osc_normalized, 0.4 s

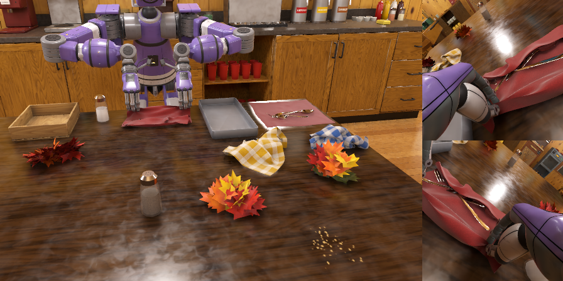R 465 -85 788, 0 0 -100, 100 0 0, 0, tips 17 45 122, 21 59 125, 4 58 124, -13 55 121. L 485 101 791, 1 0 -100, -100 0 -1, 0, tips 16 -44 122, 21 -59 125, 4 -57 124, -12 -55 122. Base. Camera 1770 -12 1258, -88 16 -44, 18 98 0

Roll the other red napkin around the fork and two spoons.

[0.015, -0.004, -0.105, 0.000, 0.000, 0.000, 1.00, 0.000, 0.000, 0.000, 0.000, 0.000, 0.000, 0.000, 0.000, 0.000, 0.000, 0.000, 0.000, 0.017, -0.001, -0.107, 0.000, 0.000, 0.000, 1.00, 0.000, 0.000, 0.000, 0.000, 0.000, 0.000, 0.000, 0.000, 0.000, 0.000, 0.000, 0.000, 0.000, 0.000, 0.000]
